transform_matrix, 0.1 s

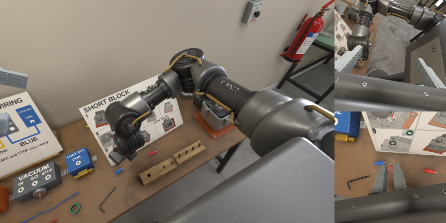R 460 -16 126, 34 16 -93, 41 -91 -1, 13. L 332 69 604, -13 -82 -56, -96 -3 26, 110. Base. Camera 118 -36 744, 57 -30 -77, -47 -88 0
right matrix: 0.848 0.405 0.343 0.460 0.371 -0.914 0.164 -0.016 0.380 -0.012 -0.925 0.126; gripper: 0.013
left matrix: 0.227 -0.965 -0.131 0.332 -0.579 -0.025 -0.815 0.069 0.783 0.261 -0.564 0.604; gripper: 0.110
base: 0.000 0.000 0.000

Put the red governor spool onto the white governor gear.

right matrix: 0.899 0.249 0.361 0.458 0.228 -0.969 0.098 -0.077 0.374 -0.006 -0.928 0.137; gripper: 0.000
left matrix: 0.227 -0.965 -0.131 0.332 -0.579 -0.026 -0.815 0.069 0.783 0.261 -0.565 0.604
